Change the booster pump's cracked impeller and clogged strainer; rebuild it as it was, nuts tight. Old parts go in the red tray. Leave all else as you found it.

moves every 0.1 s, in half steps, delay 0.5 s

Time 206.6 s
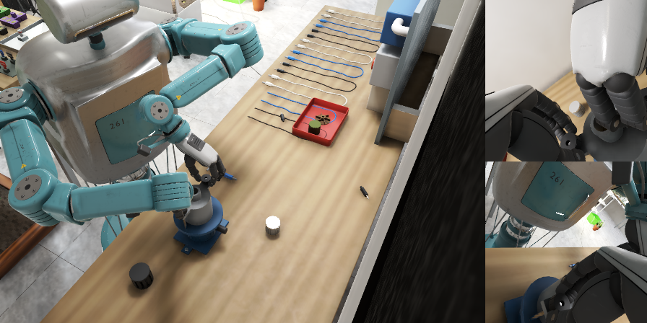C548 R453690383500600501498499600022t516527624i522564626m504564626e390654365 L466690406500600500406500535021t515473625i521437626m504437626e491631465

R501500502499598498500 L501498502498598501500i500511497
R503500501502594499500 L503498501498594501500
R503500501502592499500m500494497 L503498501498592501500
R502500499502592499500 L503498501501590502500e503558486
R502500499500594500500 L504498499501594502500e493578464
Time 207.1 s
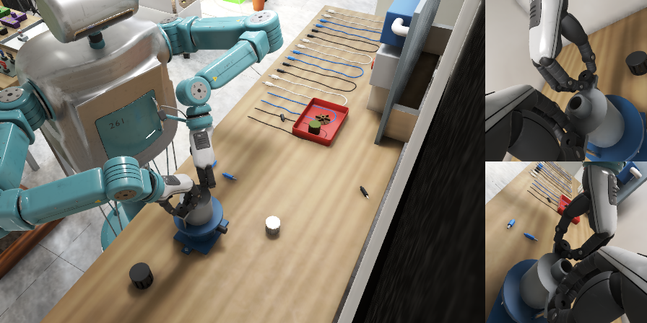C548 R453690384499600500585501553018t515530624i522563625m504563626e366653357 L466690407500600501483499598018t516470624i521437625m503436625e506634486

R502500499500604500500 L504500499501604502500
R502500499500606500500t501510497i499494498m500495498 L503500501500604500500t499490497i499508497
R502500499499570498500t500503499i500498499m500498499 L500500500500570500500t499497499i500503499m500501500
Rt500499500i500501500m500501500 Lt499501500i500499500m500499500
Rt500499500m500502500 L500498500t499501500m500498500
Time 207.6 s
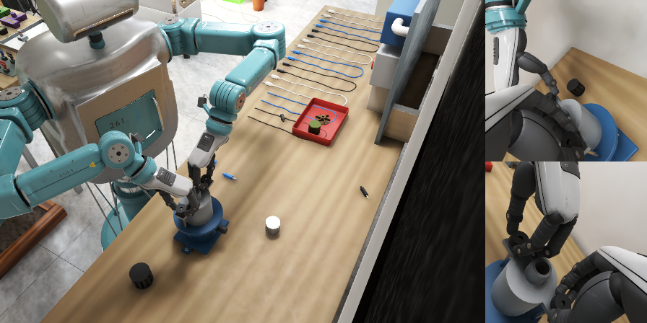C548 R453690384500600500596500472018t515530624i522562625m504563625e363648356 L466690407501600501562499579018t515470624i522437626m503436625e510644491

Rt500499500i500502500m500502500 Lt500502500i500498500m500498500
Rt500498500i500502500m500502500 Lt500502500i500498500m500497500
Rt500496500i500505500m500504500 Lt500504500i500494500m500496500
Ri500503500
Ri500503500m500503500 Li499497500m501498500
